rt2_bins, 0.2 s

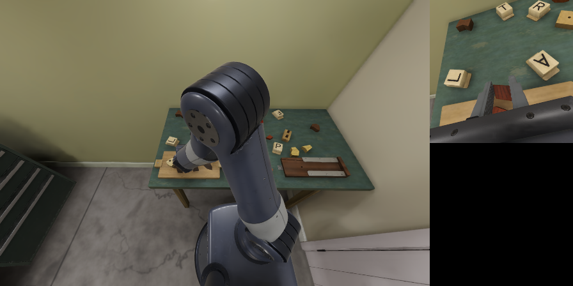R 431 255 76, 74 3 -67, 4 -100 0, 27. Base. Camera 13 154 673, 58 -1 -81, -1 -100 0

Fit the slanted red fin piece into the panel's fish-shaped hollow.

0 107 126 125 129 133 162 222 128 128 128
